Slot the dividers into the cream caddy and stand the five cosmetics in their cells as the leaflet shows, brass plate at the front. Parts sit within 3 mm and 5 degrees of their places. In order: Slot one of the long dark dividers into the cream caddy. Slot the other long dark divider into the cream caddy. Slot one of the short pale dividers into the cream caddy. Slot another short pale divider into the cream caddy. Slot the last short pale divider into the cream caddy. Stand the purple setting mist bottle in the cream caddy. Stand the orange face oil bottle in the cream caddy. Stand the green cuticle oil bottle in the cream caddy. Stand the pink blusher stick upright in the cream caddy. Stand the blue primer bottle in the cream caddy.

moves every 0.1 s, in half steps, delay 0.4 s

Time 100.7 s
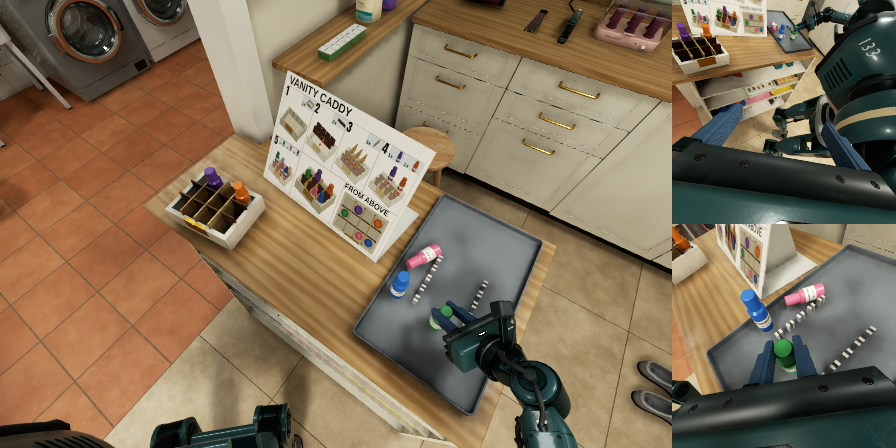C557 R555656294470563572592500539024e547597188 L354592256580558512524487404110e292614202

R496434501
R491412504500498500500
R478406512
R458412524499496502500
R436430534499494502500
R419454544502492501500e513480527
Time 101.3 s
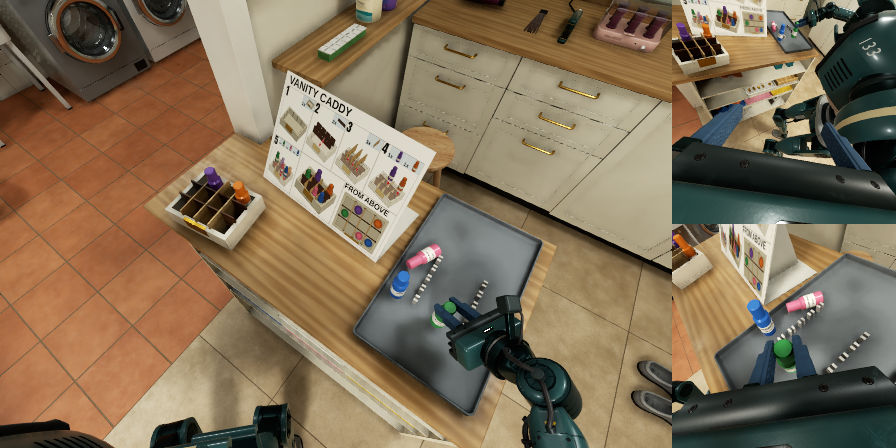C557 R554642295470563572592500539024e546592186 L354592256580558512524487404110e293614202

R409478549502492501500e517484534
R407494551502492501500e521484550
R405502550500492500500
R405504550500492500500
R405504550500492500500
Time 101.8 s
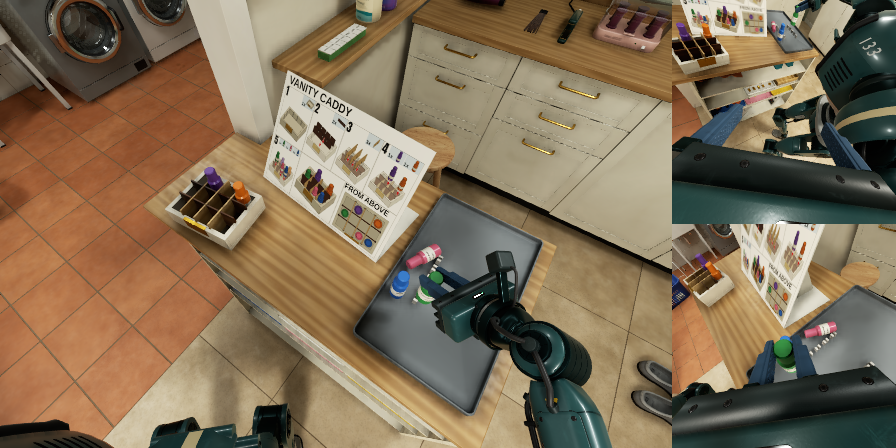C557 R539626303466563570590500544024e549584192 L354592256580558512524487404110e293614202

R405504550502492501500
R405506550502492501500
R405504550499492502500e512526597
R405504550499492502500e507544600
R405504550500492500500
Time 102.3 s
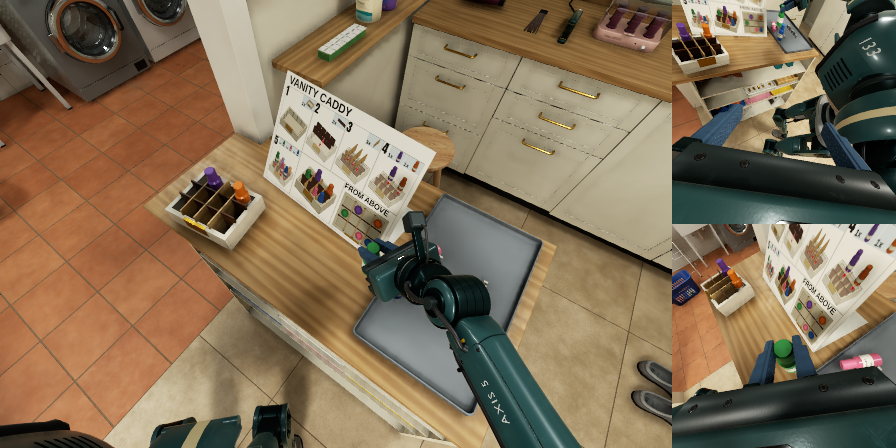C557 R510627319460563567586500551024e555579212 L354592256580558512524487404110e293614202

R405504550500492500500
R407504551500492500500
R407504551500492500500
R405504550502492501500
R405504550502492501500
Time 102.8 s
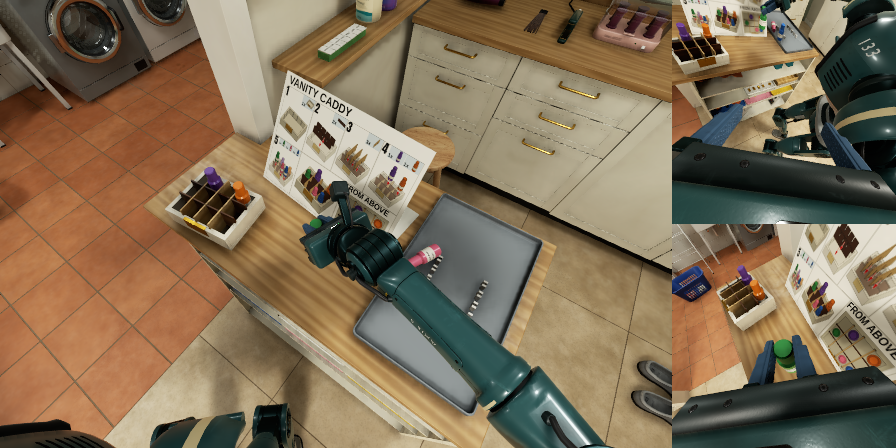C557 R483629333455563563581500558024e556590240 L354592256580558512524487404110e292614202

R407504551500492500500e445532593
R405504550500492500500e438524588
R405504550500492500500e431522582
R407504551501492498500e427522575
R407504549502492501500e422512570
